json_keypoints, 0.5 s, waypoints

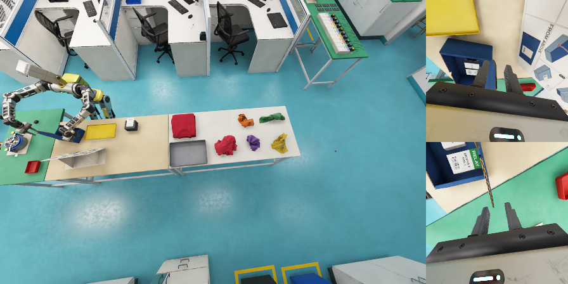R 572 -192 190, 11 14 -98, 99 -1 11, 32. L 578 197 172, 9 -38 -92, 99 -2 11, 32. Base. Camera 942 1683 1682, -34 -1 -94, -13 99 4
{"right": {"points": [558.5, -208.6, 307.8, 545.8, -191.6, 186.8, 597.7, -192.3, 192.5]}, "left": {"points": [567.0, 242.2, 282.4, 604.2, 196.5, 174.7, 552.3, 197.5, 169.0]}, "base": [0.0, 0.0, 0.000]}

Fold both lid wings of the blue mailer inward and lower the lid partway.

{"right": {"points": [558.1, -186.9, 307.9, 545.4, -169.9, 187.0, 597.3, -170.6, 192.7]}, "left": {"points": [565.7, 220.5, 282.7, 603.1, 175.0, 174.9, 551.2, 176.0, 169.1]}, "base": [0.0, -0.1, 0.000]}
